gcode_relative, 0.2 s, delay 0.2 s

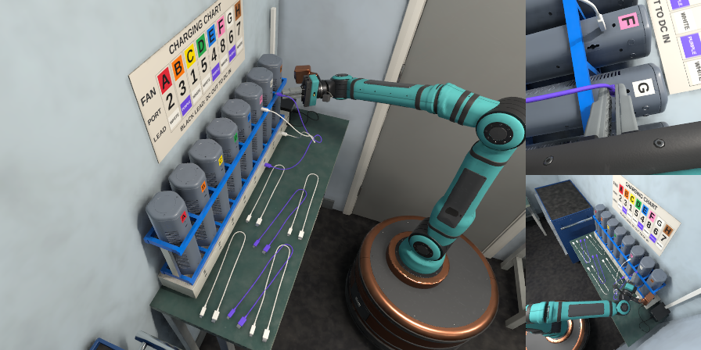R 760 1 1096, 74 67 0, 0 0 100, 7. Camera 308 947 1833, 33 -57 -75, -87 -50 0

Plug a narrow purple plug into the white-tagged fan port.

G91 G1 X5.4 Y0.6 Z-1.1 A0.0 B0.0 C0.0 S0.0
